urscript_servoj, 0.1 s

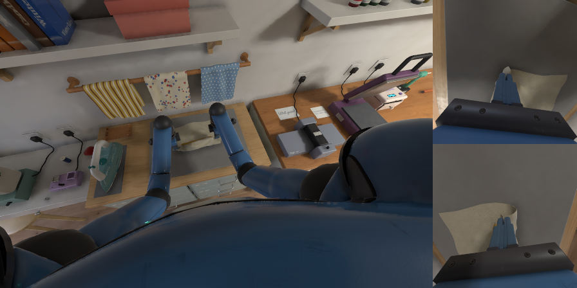R joints -11 19 89 0 -108 -83, 537 -123 926, 0 0 -100, -100 -7 0, 2. L joints -11 16 93 0 -109 -74, 519 128 925, 0 1 -100, 100 7 0, 2. Torso joints 756. Base. Camera 94 -15 1663, 47 -11 -88, -23 -97 0
servoj([-0.1988, 0.3279, 1.5507, 0.0034, -1.8773, -1.4420]) # right
rq_move(249) # right
servoj([-0.2005, 0.2786, 1.6186, -0.0075, -1.9001, -1.2985]) # left
rq_move(249) # left
set_torso([0.756])
set_base([0.000, 0.000, 0.0000])

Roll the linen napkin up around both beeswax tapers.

rq_move(246) # right
rq_move(246) # left
